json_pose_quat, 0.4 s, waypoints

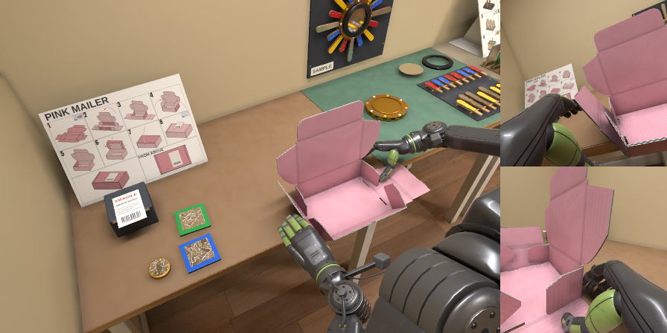R 503 -139 20, -21 70 -68, 75 56 35, 53, tips 27 14 123, 21 84 125, 4 81 125, -13 77 122, -27 78 109. L 360 172 69, 61 -24 -75, -79 -21 -58, 96, tips 15 12 123, 20 -104 125, 4 -106 125, -12 -107 122, -28 -105 102. Base. Camera -31 450 786, 67 -25 -70, -42 -90 -8
{"right": {"position": [0.503, -0.139, 0.020], "rotation": [0.250, -0.352, -0.847, -0.310], "gripper": 0.053, "thumb": [0.027, 0.014, 0.123], "index": [0.021, 0.084, 0.125], "middle": [0.004, 0.081, 0.125], "ring": [-0.013, 0.077, 0.122], "little": [-0.027, 0.078, 0.109]}, "left": {"position": [0.360, 0.172, 0.069], "rotation": [0.119, -0.704, 0.616, -0.332], "gripper": 0.096, "thumb": [0.015, 0.012, 0.123], "index": [0.020, -0.104, 0.125], "middle": [0.004, -0.106, 0.125], "ring": [-0.012, -0.107, 0.122], "little": [-0.028, -0.105, 0.102]}, "base": [0.000, 0.000, 0.000]}

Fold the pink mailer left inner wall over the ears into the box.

{"right": {"position": [0.499, -0.137, 0.012], "rotation": [0.251, -0.337, -0.854, -0.306], "gripper": 0.054, "thumb": [0.016, 0.012, 0.124], "index": [0.021, 0.082, 0.126], "middle": [0.004, 0.080, 0.125], "ring": [-0.013, 0.076, 0.122]}, "left": {"position": [0.371, 0.123, 0.079], "rotation": [0.222, -0.735, 0.559, -0.313], "thumb": [0.016, 0.012, 0.123], "index": [0.021, -0.106, 0.124]}, "base": [0.000, 0.001, 0.000]}
